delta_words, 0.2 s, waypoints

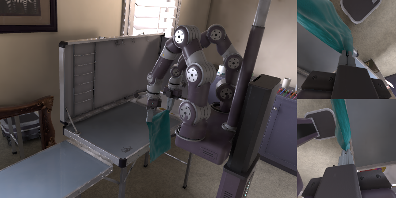R 185 594 1367, -4 100 2, -81 -4 58, 2. L 69 596 1205, -3 100 3, 0 3 -100, 6. Base. Camera 1580, 4 37 93, 99 -11 0

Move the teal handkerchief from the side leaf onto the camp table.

R left 5 down 2 away 3 tipaway 0 close 1 L left 5 down 2 away 3 tipaway 0 close 1 B536500500
